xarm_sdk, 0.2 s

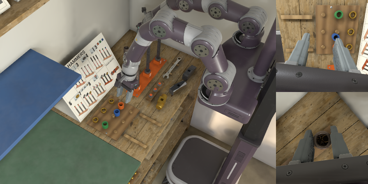R 680 -262 155, 46 -27 -84, -51 -86 0, 33. L 446 283 257, 5 26 -96, 98 -18 0, 46. Base. Camera -85 1026 1452, 32 -53 -79, -85 -53 1
right.set_servo_cartesian([679.8, -261.6, 155.3, 179.9, -32.5, -30.4])
right.set_gripper_position(303)
left.set_servo_cartesian([445.7, 283.2, 256.9, 179.8, -15.3, 79.5])
left.set_gripper_position(419)
base.move(0.0, 0.0, 0.0)

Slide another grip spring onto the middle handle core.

right.set_servo_cartesian([679.9, -261.3, 158.1, 179.9, -32.5, -30.4])
right.set_gripper_position(2)
left.set_servo_cartesian([445.6, 283.3, 256.9, 179.7, -15.2, 79.5])
base.move(0.0, -0.1, 0.0)
